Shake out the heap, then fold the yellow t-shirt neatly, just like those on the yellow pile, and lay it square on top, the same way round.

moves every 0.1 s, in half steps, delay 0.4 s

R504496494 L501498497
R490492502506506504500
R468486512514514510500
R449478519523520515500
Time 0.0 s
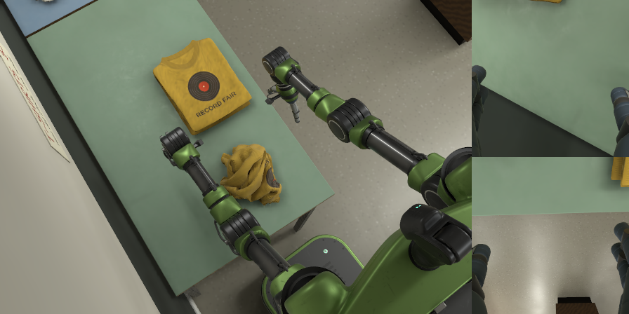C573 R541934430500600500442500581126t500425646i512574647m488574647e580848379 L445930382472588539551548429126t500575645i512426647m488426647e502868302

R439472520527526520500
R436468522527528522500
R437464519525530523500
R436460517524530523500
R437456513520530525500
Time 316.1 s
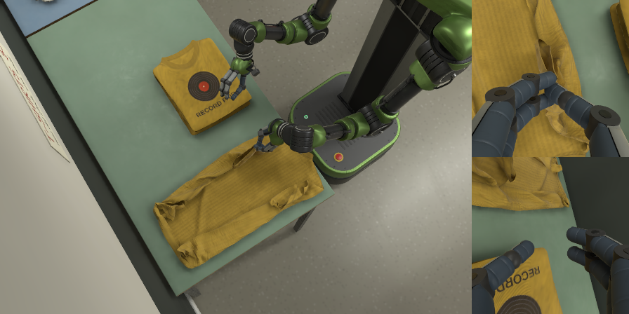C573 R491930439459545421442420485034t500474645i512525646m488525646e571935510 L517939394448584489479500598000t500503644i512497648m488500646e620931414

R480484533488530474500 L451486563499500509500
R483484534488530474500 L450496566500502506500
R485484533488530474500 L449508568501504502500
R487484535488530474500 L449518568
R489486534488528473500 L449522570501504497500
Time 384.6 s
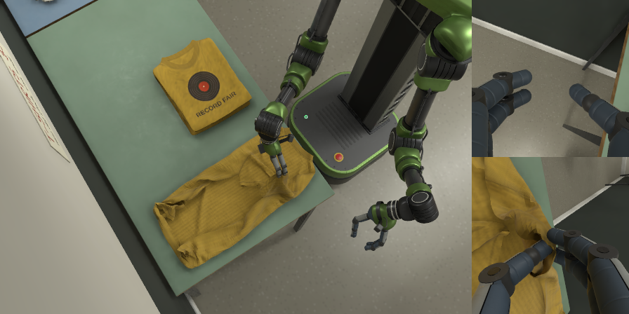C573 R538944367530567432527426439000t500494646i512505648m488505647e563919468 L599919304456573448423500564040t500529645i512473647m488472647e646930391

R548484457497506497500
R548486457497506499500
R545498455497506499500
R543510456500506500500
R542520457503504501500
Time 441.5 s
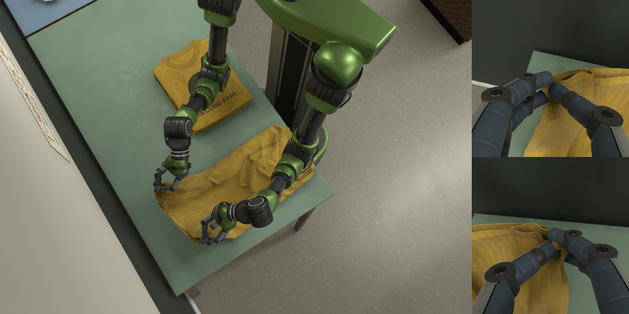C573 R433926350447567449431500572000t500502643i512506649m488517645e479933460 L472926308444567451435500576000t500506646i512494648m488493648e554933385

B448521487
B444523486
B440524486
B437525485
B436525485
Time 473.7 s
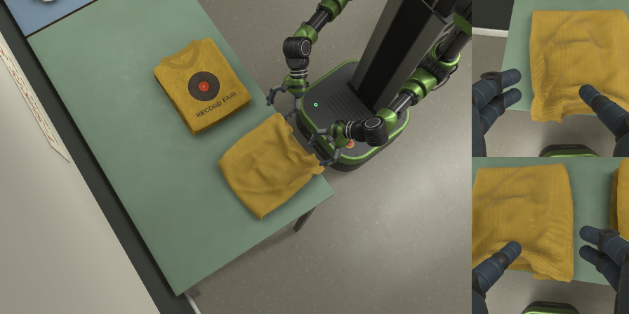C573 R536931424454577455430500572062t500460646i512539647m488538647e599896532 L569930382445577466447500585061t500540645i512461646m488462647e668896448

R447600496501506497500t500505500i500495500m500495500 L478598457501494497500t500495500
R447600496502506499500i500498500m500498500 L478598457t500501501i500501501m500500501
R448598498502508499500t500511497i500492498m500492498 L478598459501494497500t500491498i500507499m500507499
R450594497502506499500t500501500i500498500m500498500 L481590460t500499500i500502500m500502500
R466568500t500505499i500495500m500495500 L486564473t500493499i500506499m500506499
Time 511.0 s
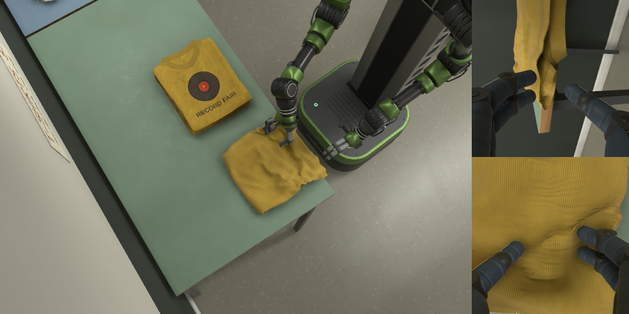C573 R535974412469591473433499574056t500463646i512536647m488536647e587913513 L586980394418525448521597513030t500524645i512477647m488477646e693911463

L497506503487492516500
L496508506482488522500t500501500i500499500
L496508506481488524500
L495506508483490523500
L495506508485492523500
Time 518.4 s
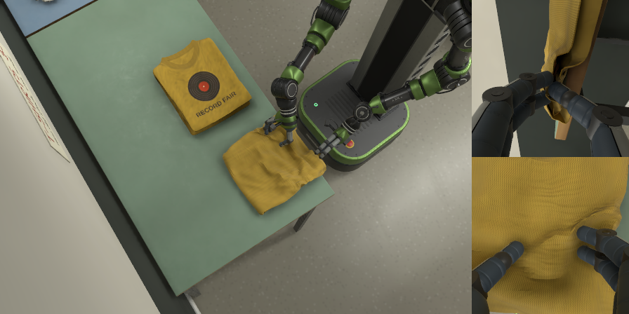C573 R535974412468591473433499574056t500463646i512536647m488536647e587914513 L578977396426493433495600495000t500507646i512495648m488495647e689914451

hold
hold
hold
hold
hold
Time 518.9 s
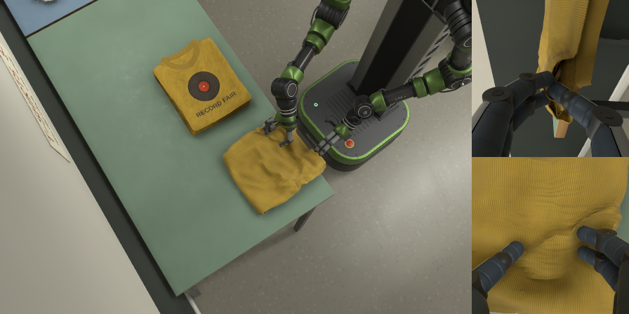C573 R535974412468591473433499574056t500463646i512536647m488536647e587914513 L578975398426506433504600504000t500507646i512495648m488495647e692913451

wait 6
L496498508
L494498513501500497500
L491498516503500497500
L489498517
L488498519503500497500
L489498517
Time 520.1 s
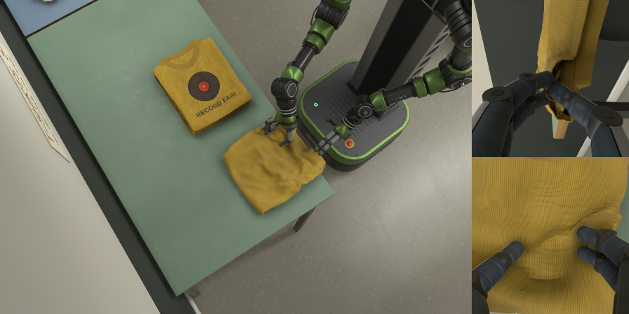C573 R535974412468591473433499574056t500463646i512536647m488536647e587914513 L577975398426507433505600505000t500507646i512495648m488495647e693913451

L492498514
hold
hold
hold
hold
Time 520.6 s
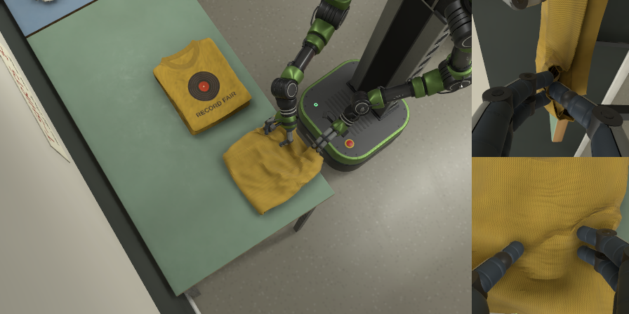C573 R535974412468591473433499574056t500463646i512536647m488536647e587914513 L575975402426510433507600507000t500507646i512495648m488495647e692914449

L494502502501502497500
L489506500503504497500
L487508499505504496500
L486508497505506496500
hold
L494502500
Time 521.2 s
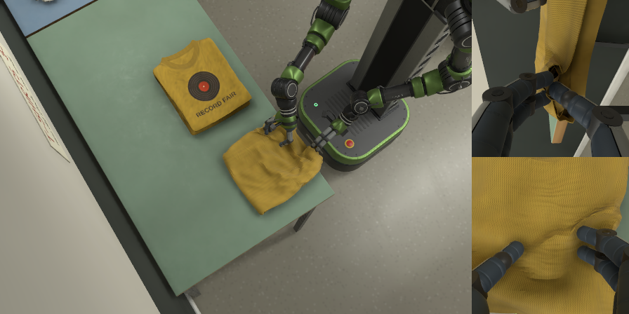C573 R535974412468591473433499574056t500463646i512536647m488536647e587914513 L574975402426511434508599507000t500507646i512495648m488495647e692914449

hold
hold
hold
hold
Lt500481489i500516491m500513493
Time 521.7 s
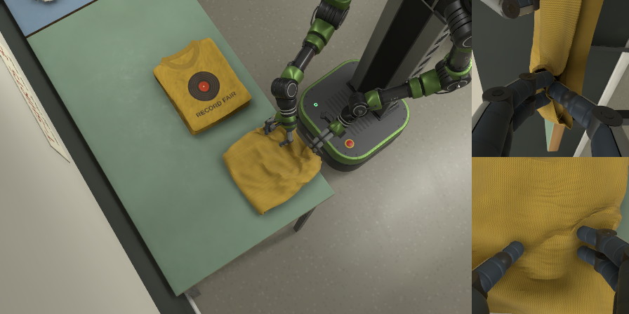C573 R535974412468591473433499574056t500463646i512536647m488536647e587914513 L572976402424514436510599509000t500507646i512495648m488495647e690914450

Lt500496496i500502496m500500497
Lt500510499i500490498m500489499
Lt500513500i500487499m500487500
Lt500515501i500486500m500487501
Lt500507501i500493501m500493501
Rm500502501 Lt500502500m500498500
Li500499500
Lt500496499i500502499m500503499
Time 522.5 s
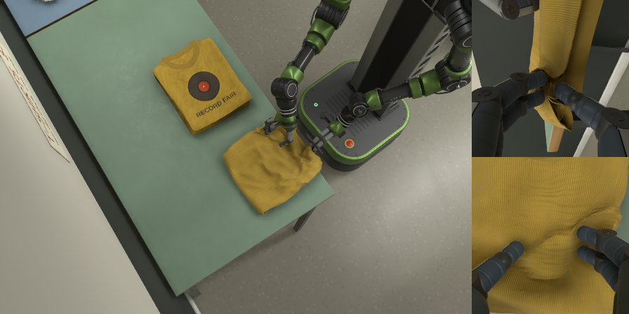C573 R535974412468591473433499574056t500463646i512536647m488536647e587914513 L572976402424514436510599509013t500516645i512486646m488485646e689914450

Lt500493498i500505499m500505499
Lt500492497i500506498m500506498
Li500505499m500504499
Rm500502500 Lt500498500i500502500m500502500
Lt500502501i500499501m500499501
Lt500503502
hold
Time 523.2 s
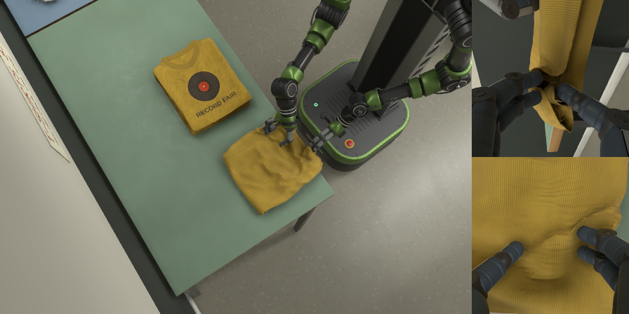C573 R535974412468591473433499574056t500463646i512536647m488536647e587914513 L572976402424514436510599509013t500514644i512484646m488485645e689914450

hold
L509498507499500498500t500501501m500499501
L518498513501500497500
L525498516i500499501
L527498516503500497500
L528498517
L527496516502500495500t500504500i500497500m500497500
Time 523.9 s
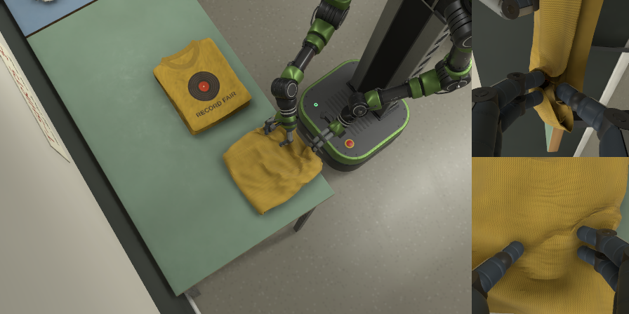C573 R535974412468591473433499574056t500463646i512536647m488536647e587914513 L572976402424514436510599509013t500515645i512485646m488486646e690914450

L529488508507502491500i500498500
L532478499513504482500t500503500i500498500
L531468491518506478500
L532466488521508475500
L530464489521508475500
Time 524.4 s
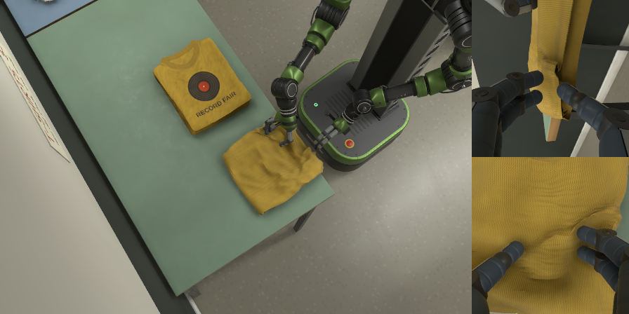C573 R535974412468591473433499574056t500463646i512536647m488536647e587914513 L577976405424517437513599511015t500516645i512484647m488484647e695913449

L529466491521508475500
L521474494515506482500
hold
L506494500503502497500
hold
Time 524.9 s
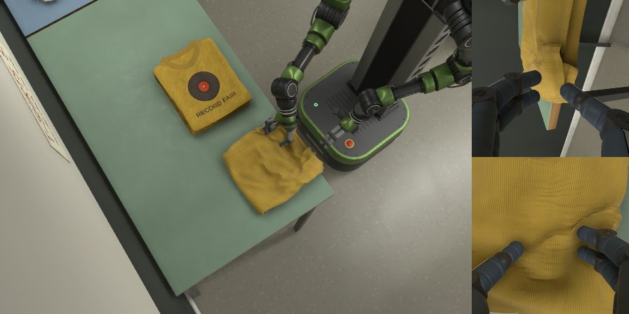C573 R535974412468591473433499574056t500463646i512536647m488536647e587914513 L584971403426535442527594521020t500519645i512482647m488482647e699911455

hold
hold
L495492498510494503500t500509500i500491500m500492500
L491484493521488505500t500517500i500483500m500483500
L487476488530484506500t500516500i500483500m500483500
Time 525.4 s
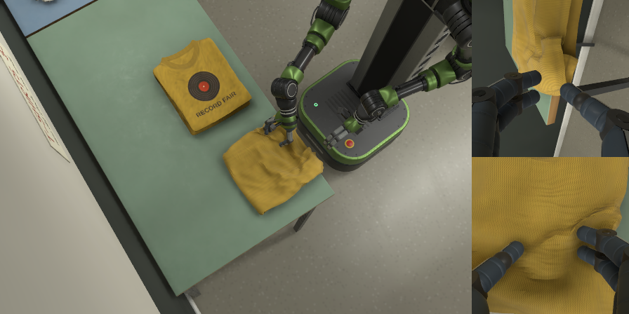C573 R535974412469591473433499574056t500463646i512536647m488536647e587914513 L586969402427544447535590526020t500519645i512482647m488482647e699910459

L484474487533482507500
L484472487535482508500
L484472485535482508500t500502500
L486472484535482508500
L486472484535482508500
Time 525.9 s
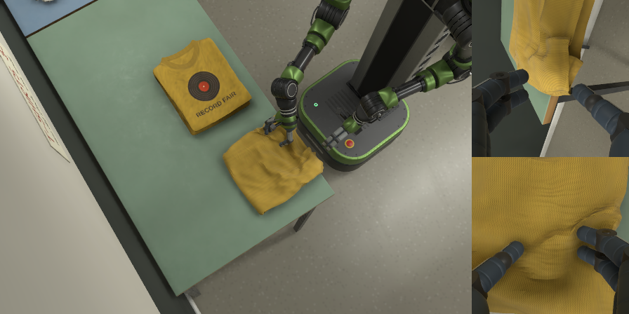C573 R535974412468591473433499574056t500463646i512536647m488536647e587914513 L585966401430548448531587538050t500534646i512467647m488467647e697911459

L486474484534482506500
L486474486534482506500
L484472485534482506500
L484472485535480508500
L486472484535480508500
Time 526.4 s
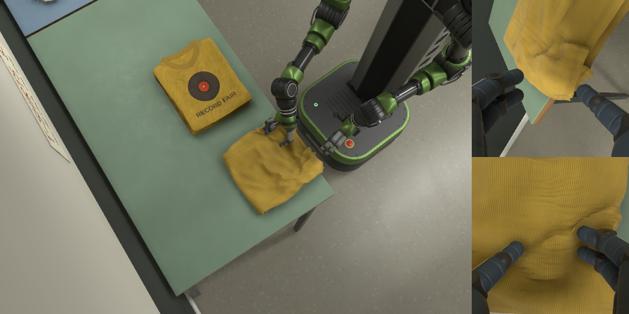C573 R535974412468591473433499574056t500463646i512536647m488536647e587914513 L582961398433557452520576562056t500537645i512464647m488464647e689913460

L486476484535480508500
L481482484532478505500
L478492482530476501500
L476498481530474500500
L473500480529474498500
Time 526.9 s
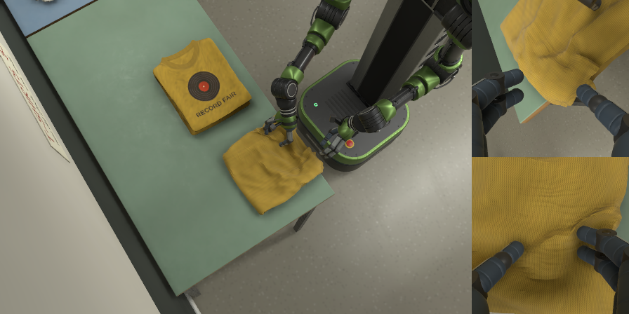C573 R535974412468591473433499574056t500463646i512536647m488536647e587914513 L579956395436565458507559580056t500537645i512464647m488464647e681915457

L473500480529472498500
L474502482529472498500
L474502482530472500500
L473502480530472500500
L473502480529472498500
